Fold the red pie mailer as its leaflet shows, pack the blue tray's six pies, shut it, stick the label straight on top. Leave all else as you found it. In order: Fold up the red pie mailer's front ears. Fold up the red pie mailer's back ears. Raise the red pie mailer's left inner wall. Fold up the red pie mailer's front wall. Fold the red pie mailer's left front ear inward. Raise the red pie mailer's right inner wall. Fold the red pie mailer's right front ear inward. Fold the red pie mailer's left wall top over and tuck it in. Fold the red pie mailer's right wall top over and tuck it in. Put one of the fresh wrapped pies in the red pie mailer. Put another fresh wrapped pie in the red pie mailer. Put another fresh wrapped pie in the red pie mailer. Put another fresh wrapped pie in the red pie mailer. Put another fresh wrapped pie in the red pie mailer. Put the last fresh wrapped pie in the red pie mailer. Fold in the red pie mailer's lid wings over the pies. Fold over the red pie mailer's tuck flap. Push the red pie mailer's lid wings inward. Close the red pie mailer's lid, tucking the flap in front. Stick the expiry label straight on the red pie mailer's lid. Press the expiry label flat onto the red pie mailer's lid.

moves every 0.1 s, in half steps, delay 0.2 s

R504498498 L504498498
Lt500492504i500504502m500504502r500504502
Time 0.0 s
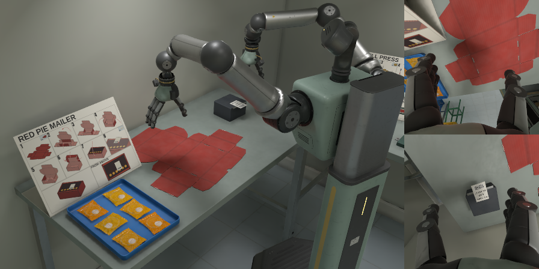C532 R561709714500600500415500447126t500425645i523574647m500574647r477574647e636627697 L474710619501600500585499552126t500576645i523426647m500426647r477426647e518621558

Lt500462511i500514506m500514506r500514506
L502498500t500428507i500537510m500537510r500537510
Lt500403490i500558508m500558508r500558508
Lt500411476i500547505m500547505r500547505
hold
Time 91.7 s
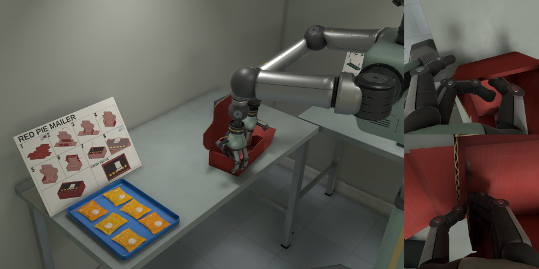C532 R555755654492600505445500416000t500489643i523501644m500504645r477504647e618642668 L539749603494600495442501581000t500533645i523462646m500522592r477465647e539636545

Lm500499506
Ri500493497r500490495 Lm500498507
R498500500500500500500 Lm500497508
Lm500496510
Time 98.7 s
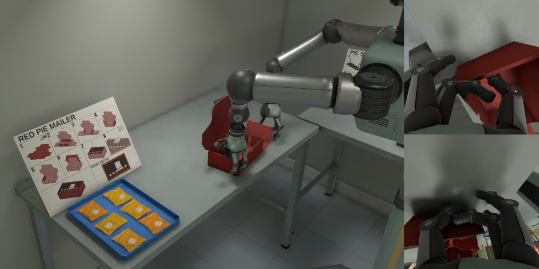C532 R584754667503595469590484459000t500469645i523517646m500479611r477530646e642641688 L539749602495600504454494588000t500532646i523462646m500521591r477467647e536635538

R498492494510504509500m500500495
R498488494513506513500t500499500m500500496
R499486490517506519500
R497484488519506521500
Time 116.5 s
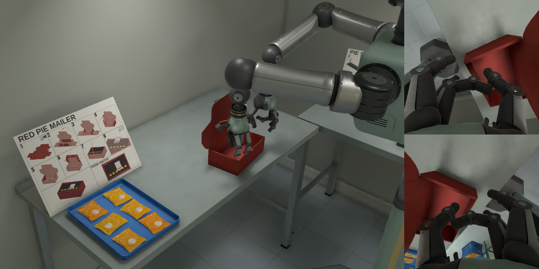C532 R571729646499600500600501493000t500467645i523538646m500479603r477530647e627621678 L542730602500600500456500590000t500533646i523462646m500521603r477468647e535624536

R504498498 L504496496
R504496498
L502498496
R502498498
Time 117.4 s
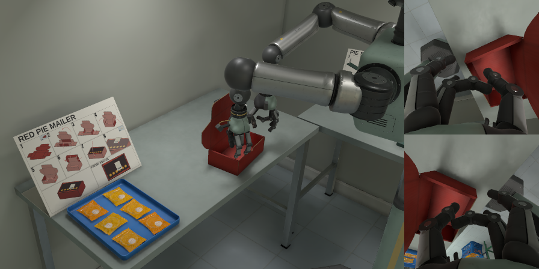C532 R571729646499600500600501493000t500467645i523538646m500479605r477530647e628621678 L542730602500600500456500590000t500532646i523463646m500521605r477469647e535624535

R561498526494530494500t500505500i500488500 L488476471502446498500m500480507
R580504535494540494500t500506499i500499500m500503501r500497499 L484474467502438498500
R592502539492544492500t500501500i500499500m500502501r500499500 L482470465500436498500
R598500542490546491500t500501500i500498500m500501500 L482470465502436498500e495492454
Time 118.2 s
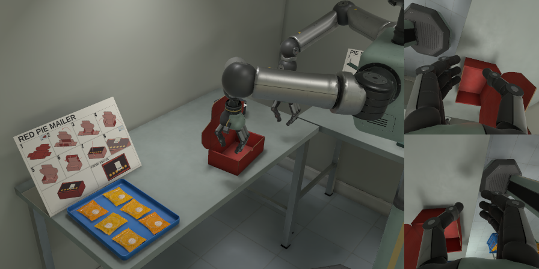C532 R598728658505599490585490449030t500475645i523525647m500522647r477523647e655623694 L535719590501600504406500535042t500530645i523471646m500471646r477471646e533620518

R526496507 L482470463504436496500e503496452
R500498500500502500500 L480472463506436496500e505492448
L480472461506438496500e509480450
R500498498 L484468461506438498500e511480455
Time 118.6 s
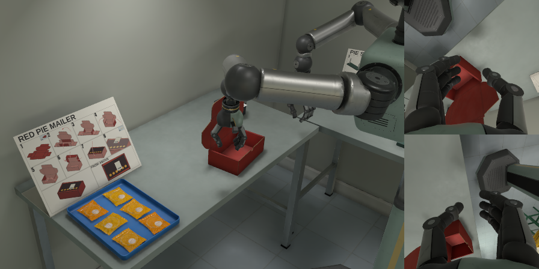C532 R613727664505599485570486430030t500475645i523523647m500523646r477523647e671624698 L532712582500600508401501487042t500530645i523471646m500471646r477471646e533618506

L488468461506436498500
L488468461506436496500
L486470463506438496500
L489480475504458498500
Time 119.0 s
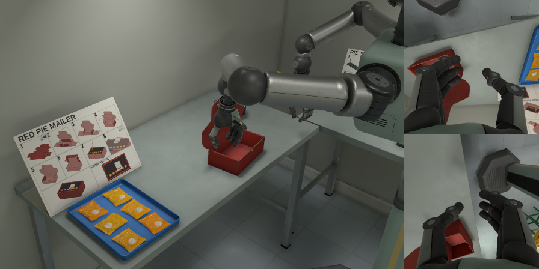C532 R612727664505599485570486430030t500475645i523523647m500523646r477523647e672624698 L527706574497599512418505443042t500530645i523471646m500471646r477471646e535615494

L497492490502484500500
hold
hold
L504498500
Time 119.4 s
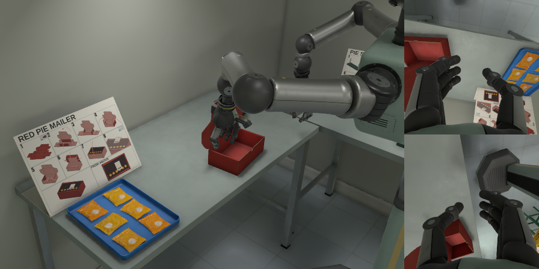C532 R612727664505599485570486430030t500475645i523523647m500523646r477523647e671624698 L525702569495599515439508421042t500530645i523471646m500471646r477471646e537616487

B503504496
B510513486
B518524474
B526534463
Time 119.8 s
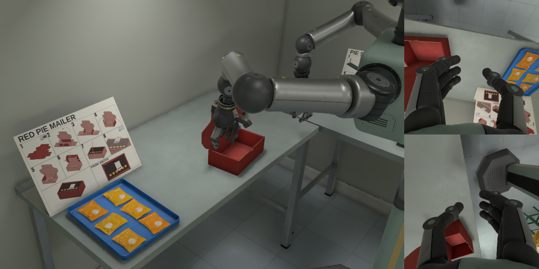C532 R612727664505599485570486430030t500475645i523523647m500523646r477523647e671624698 L525702570495599515439508421042t500530645i523471646m500471646r477471646e537616487

B532541456
B536545451
B538548447
B539548446
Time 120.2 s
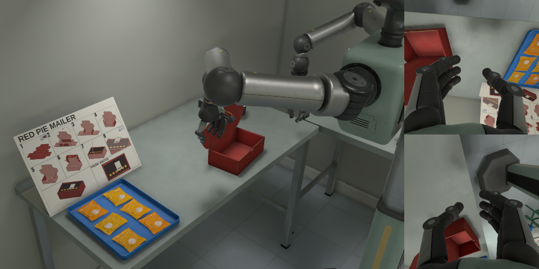C532 R608727663503599484562486423030t500475645i523523647m500523646r477523647e670624691 L511702579496599515431508428042t500530645i523471646m500471646r477471646e514616496

B537546447
B534542452
B528536460
B522527470
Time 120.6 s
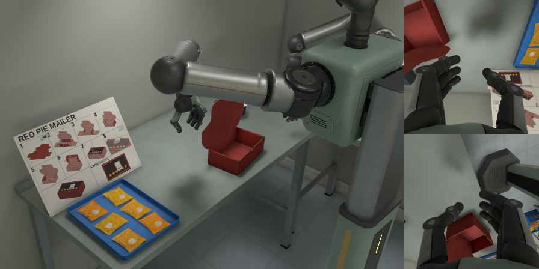C532 R601727664501599484549486414030t500475645i523523647m500523646r477523647e667624681 L492702596499599516420509440042t500530645i523471646m500471646r477471646e481616513

B514519479
B506508491
hold
hold
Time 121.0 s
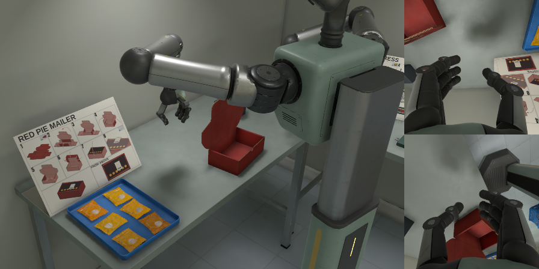C532 R596727665499599484540486410030t500475645i523523647m500523646r477523647e664624676 L481702608501599515415509448042t500530645i523471646m500471646r477471646e463616526

hold
hold
hold
hold
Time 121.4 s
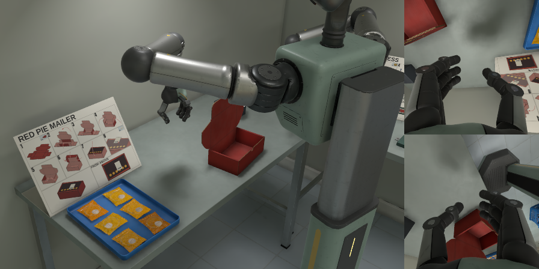C532 R597727665499599484540486409030t500475645i523523647m500523646r477523647e664624675 L482701608500599516415508448042t500530645i523471646m500471646r477471646e463616527

hold
hold
hold
L495494484498486498500e500492492
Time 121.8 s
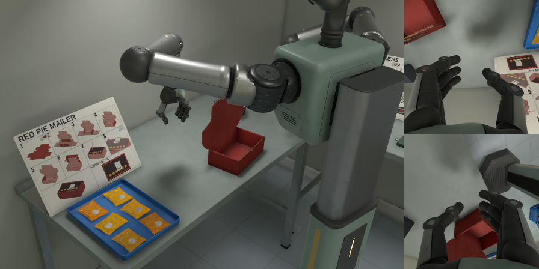C532 R596727665499599484540486410030t500475645i523523647m500523646r477523647e664624676 L481702608500599515415508448042t500530645i523471646m500471646r477471646e463616527

L484494465496470498500e501484478
L473516444494454496500e498502462
L466544430492442494500e497522456
L463554420492436494500
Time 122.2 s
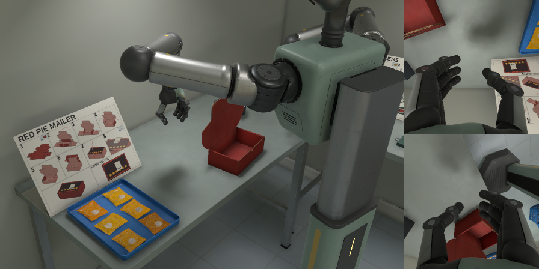C532 R596727665499599484540486410030t500475645i523523647m500523646r477523647e664624675 L479701605500599514421508439042t500530645i523471646m500471646r477471646e463614524

L463550420494436494500
L465548420494436494500
L464550422494436496500
L466548422494434496500
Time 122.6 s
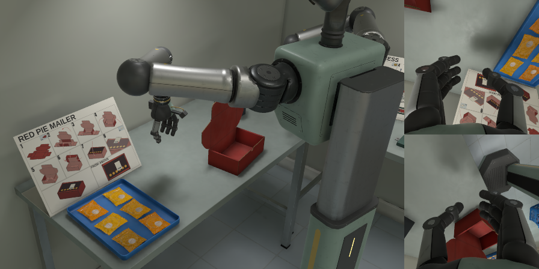C532 R596727665499599484540486410030t500475645i523523647m500523646r477523647e664624675 L471711589499600509457508410042t500530645i523471646m500471646r477471646e463620511

L467548420494434496500
L467548418494434498500
L467548420494436498500
L469548420494436498500
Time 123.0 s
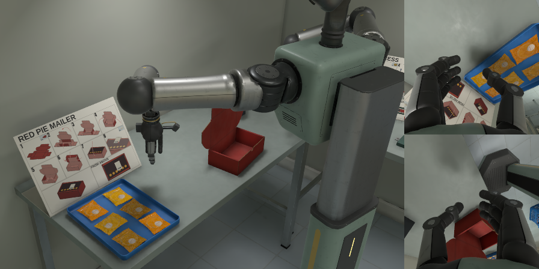C532 R596727665499599484540486410030t500475645i523523647m500523646r477523647e664624675 L463722572500600505505505400042t500530645i523471646m500471646r477471646e465626498

L469548418494434498500
L470544422496436500500
L474540428498440502500
L481542447500456502500
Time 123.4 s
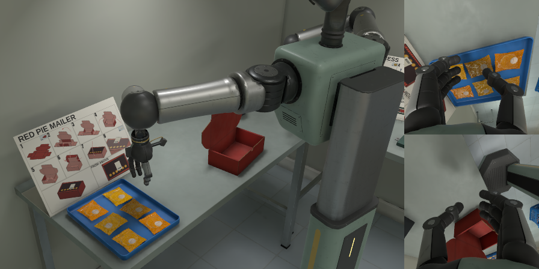C532 R596727665499599484540486410030t500475645i523523647m500523646r477523647e664624676 L457732556501600501547501412042t500530645i523471646m500471646r477471646e469631488

L492542471500474502500
L497526488
L500506498500498500500
L502498500
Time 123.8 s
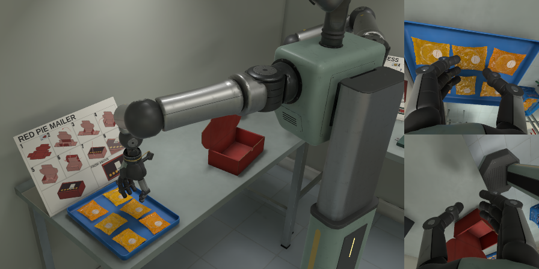C532 R596727664499599484540486410030t500475645i523523647m500523646r477523647e664624676 L451743543500600500578500437042t500530645i523471646m500471646r477471646e471633482

hold
hold
hold
L502496500
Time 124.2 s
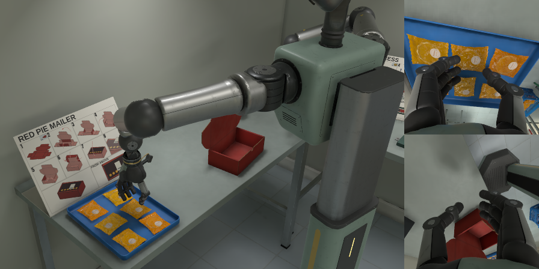C532 R596727665499599484540486410030t500475645i523523647m500523646r477523647e664624676 L451744543500600500578500438042t500530645i523471646m500471646r477471646e471633482

L502496502
hold
hold
hold
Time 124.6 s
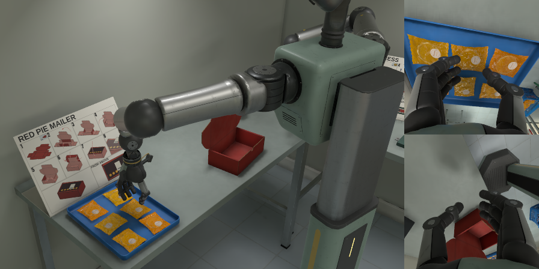C532 R596727665499599484540486410030t500475645i523523647m500523646r477523647e664624676 L451744543500600500578500438042t500530645i523471646m500471646r477471646e471633482

L502526502
L502552504
L502552502
L500536500
L500522498
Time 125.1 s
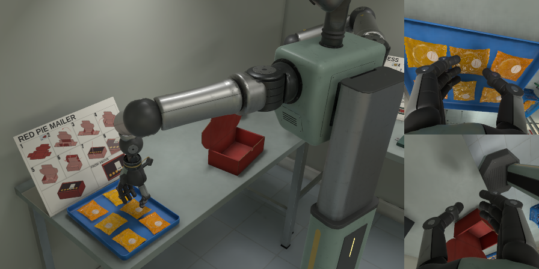C532 R596727665499599484540486410030t500475645i523523647m500523646r477523647e664624676 L451750543500600500578500438042t500530645i523471646m500471646r477471646e470634486

L502514498
hold
Li500500501
hold
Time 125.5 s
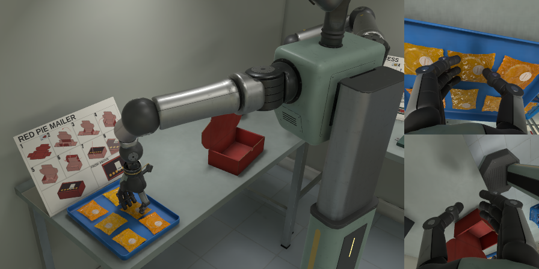C532 R596727665499599484540486410030t500475645i523523647m500523646r477523647e664624676 L451755544500600500578500438041t500530645i523471646m500471646r477471646e469635488

Lt500501501
hold
Lt500499500i500502500m500502500r500502500
Lt500496500i500505500m500504500r500505500
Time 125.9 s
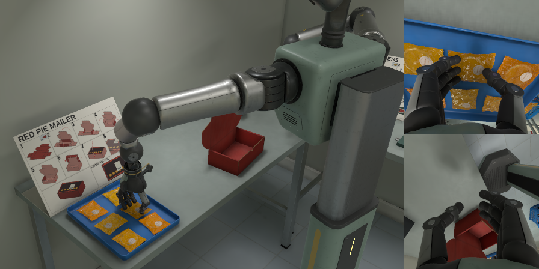C532 R596727665499599484540486410030t500475645i523523647m500523646r477523647e664624676 L451755544500600500578500438041t500530645i523471647m500471646r477471646e469635488

L504502498t500495500
Li500505500m500504500
Lt500495500i500505500m500504500r500505500
L502502496t500495500i500505500m500504500
Lt500495500i500505500m500504500
Lt500495500i500505500m500504500r500505500
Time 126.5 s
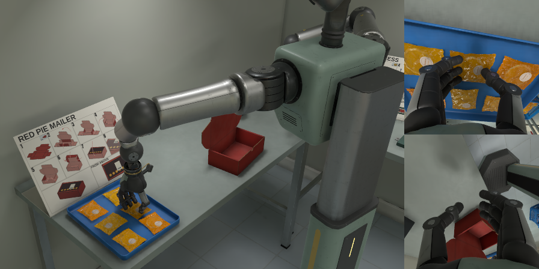C532 R596727665499599484540486410030t500475645i523523647m500523646r477523647e664624676 L451755544500600500578500438035t500527645i523475647m500475646r477474646e469635488

L502500498t500495500i500505500m500504500r500505500
L502502498t500495500i500506500m500504500
Lt500494500i500506500m500505500r500505500
Lt500499500i500506500r500505500
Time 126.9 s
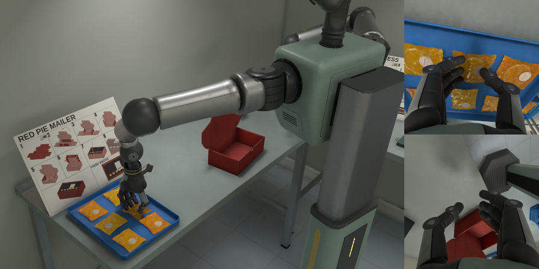C532 R596727665499599484540486410030t500475645i523523647m500523646r477523647e664624676 L451755544500600500578500438028t500524645i523480647m500479646r477478647e469635488

Li500506499m500505500r500505500
L500500500i500506499m500505500r500505500
Li500506499m500505500r500505500
L502502500i500505500m500505500r500505500
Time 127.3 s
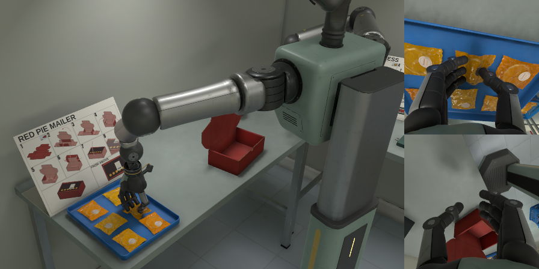C532 R596727665499599484540486410030t500475645i523523647m500523646r477523647e664624676 L451755543501600500578499438023t500523646i523485647m500483647r477483647e469635488

Li500505500m500505500r500506500
Li500505500m500505500r500506500
Li500506500m500505500r500506500
Li500506500m500505500r500506500
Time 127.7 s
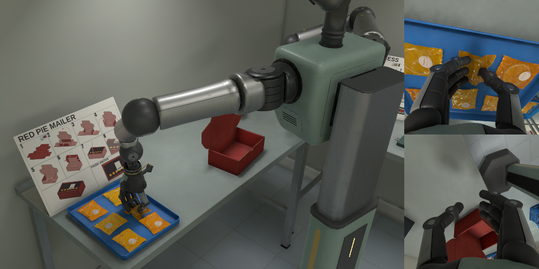C532 R596727665499599484540486410030t500475645i523523647m500523646r477523647e664624676 L451755543501600500578499437019t500524645i523490647m500487647r477488647e469635488

Li500506500m500505500r500506500
L502500498i500506500m500506500r500506500
Lm500506499r500506499
L502502498t500498499i500502499m500501499r500502499
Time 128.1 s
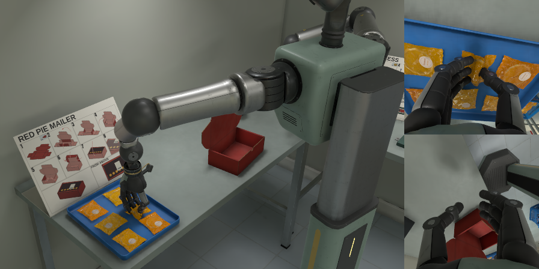C532 R596727665499599484540486410030t500475645i523523647m500523646r477523647e664624676 L451755544500600500578499437013t500524646i523496647m500493647r477494647e468635488

Lt500493498i500504498m500502499r500503498
Lt500489497i500505497m500504498r500504498
Lt500487496i500506497m500505498r500505498
hold
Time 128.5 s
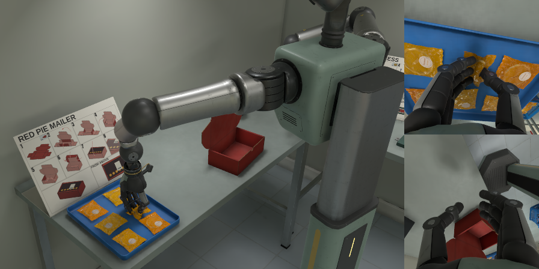C532 R596727665499599484540486410030t500475645i523523647m500523646r477523647e664624676 L451755544500600500578500438009t500524645i523499647m500497646r477498647e469635488

Lm500504498r500504498
Lt500493498i500503499
Lm500505498r500503499
hold
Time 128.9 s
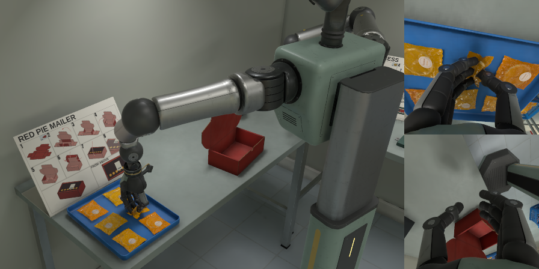C532 R596727665499599484540486410030t500475645i523523647m500523646r477523647e664624676 L451756544500600500578500438001t500517643i523503645m500498646r477502645e469635488

hold
L502486500t500493497
L502468500
L504446500r500502499
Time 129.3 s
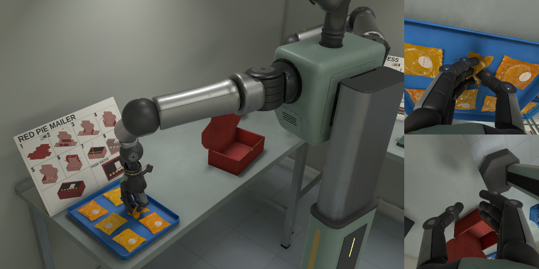C532 R596727665499599484540486410030t500475645i523523647m500523646r477523647e664624676 L451756543500600500578500438001t500516644i523504645m500498646r477503645e469635488

L512430505500502502500
L540434528498512504500t500493498
L571452550496524506500
L593470563494534506500
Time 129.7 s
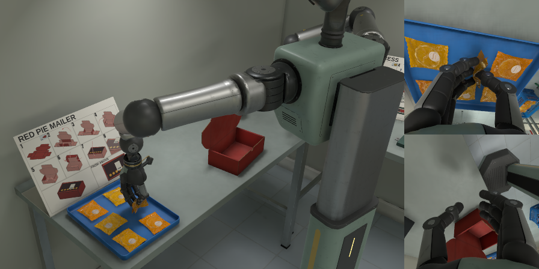C532 R596727665499599484540486410030t500475645i523523647m500523646r477523647e664624676 L452745544500600500578500437001t500516643i523504645m500497646r477504645e471633483

L602482568496540504500e472500571
L604482566498546502500m500507498e473498583
L605476562498550502500e473494589
L603476560500550502500e478494599
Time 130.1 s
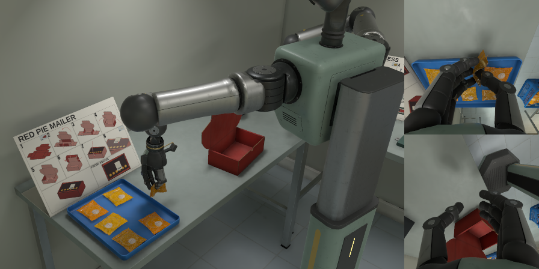C532 R596727665499599484540486410030t500475645i523523647m500523646r477523647e664624676 L470738557495600498561501421001t500515644i523505645m500496646r477504644e467633492

L605476562500550502500
L607482562498550502500t500493498e492492640
Re496500500 L611484562496550504500e504478669
L607484562494550504500m500508497e526462682
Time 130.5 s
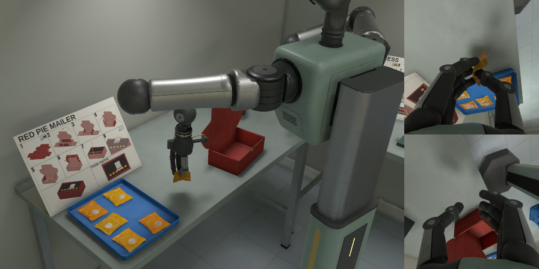C532 R596727665499599484540486410030t500475645i523523647m500523646r477523647e664624676 L492733570492600499527502404001t500515644i523505645m500496647r477504644e462632514

L602484566494552502500t500493497e542468669
L594482575500550500500e556464645
L587482583504546500500e561460626
Re498506502 L577482591506540500500e560474602
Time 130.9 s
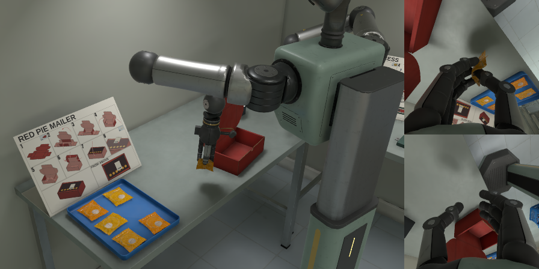C532 R596727665499599484540486410030t500475645i523523647m500523646r477523647e664623675 L512730582490599499494498400001t500514644i523505645m500496648r477504644e467626551

L571486598506536500500e559494586
L562496604504532500500e566500580
L554506599502526502500
L541516580500518502500
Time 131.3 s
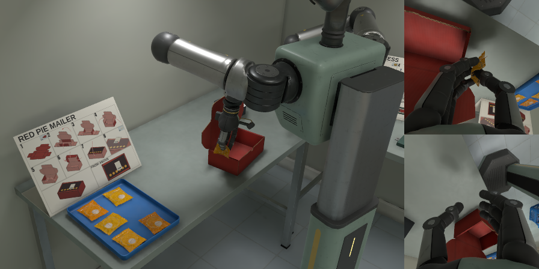C532 R597727665499599484540486410030t500475645i523523647m500523646r477523647e664624675 L530727601490599505462500408001t500514643i523505645m500496648r477504644e480620575

L527524552500510500500
L513518525502506500500
hold
hold
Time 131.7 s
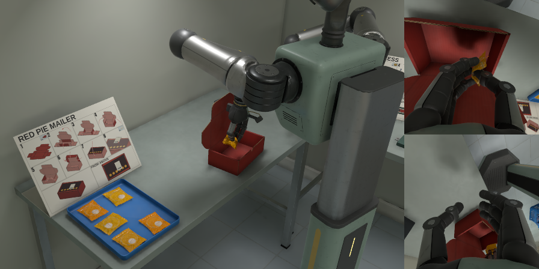C532 R597727665499599484540486410030t500475645i523523647m500523646r477523647e664624675 L542730622489599506446499416000t500514643i523505645m500496648r477504644e492623588

L500498496
hold
hold
hold
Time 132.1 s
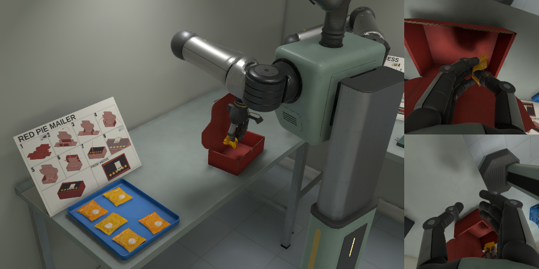C532 R597727665499599484540486410030t500475645i523523647m500523646r477523647e664624675 L542731623489599507445500416000t500514643i523505645m500496648r477504644e493623589

hold
hold
hold
hold
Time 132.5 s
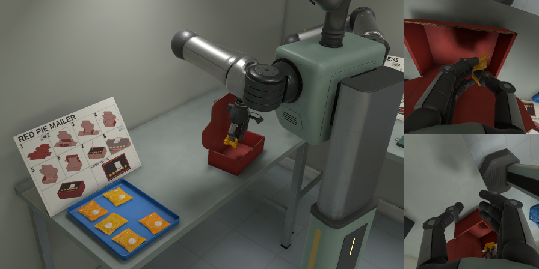C532 R597727665499599484540486410030t500475645i523523647m500523646r477523647e664624675 L542731623489599507445500416000t500514643i523505645m500495648r477504644e493623589

hold
hold
hold
hold
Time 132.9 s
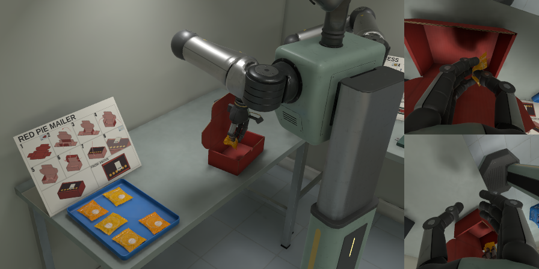C532 R597727665499599484540486410030t500475645i523523647m500523646r477523647e664624675 L542731623489599507445500416000t500513643i523505645m500495648r477504644e493623589

hold
hold
hold
hold
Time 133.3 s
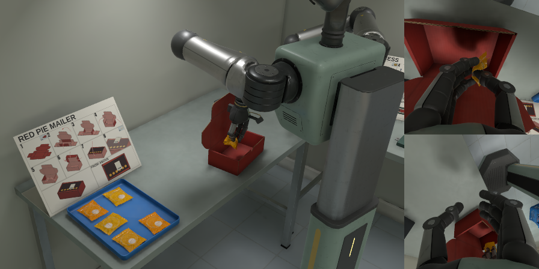C532 R597727665499599484540486410030t500475645i523523647m500523646r477523647e664624675 L542731623489599507445500416000t500513643i523505645m500495648r477504644e493623589

hold
hold
hold
hold
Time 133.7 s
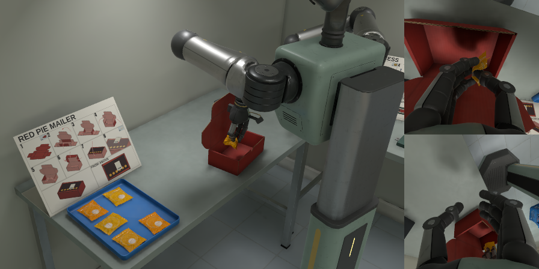C532 R597727665499599484540486410030t500475645i523523647m500523646r477523647e664624675 L542731623489599507445500416000t500513643i523505645m500495648r477504644e493623589

hold
hold
hold
hold
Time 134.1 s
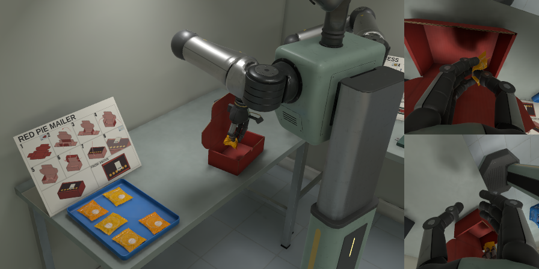C532 R597727665499599484540486410030t500475645i523523647m500523646r477523647e664624675 L542731623489599507445500416000t500513643i523505645m500495648r477504644e493623589

hold
hold
hold
hold
hold
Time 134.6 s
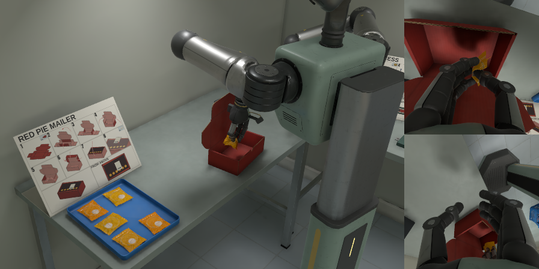C532 R597727665499599484540486410030t500475645i523523647m500523646r477523647e664624675 L542731623489599507445500416000t500513643i523505645m500495648r477504644e493623589

hold
hold
hold
hold
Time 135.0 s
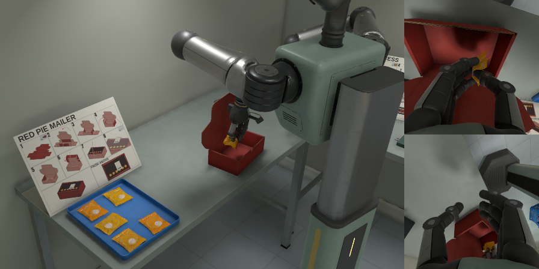C532 R597727665499599484540486410030t500475645i523523647m500523646r477523647e664624675 L542731623489599507445500416000t500513643i523505645m500495648r477504644e493623589

hold
hold
hold
hold
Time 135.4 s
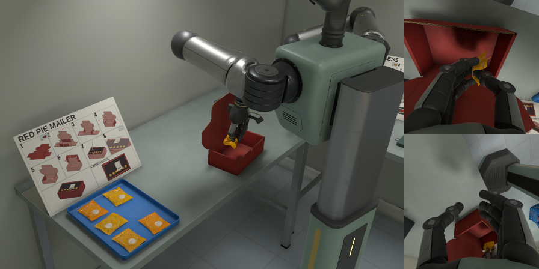C532 R597727665499599484540486410030t500475645i523523647m500523646r477523647e664624675 L542731623489599507445500416000t500513643i523505645m500495648r477504644e493623589

hold
hold
hold
hold
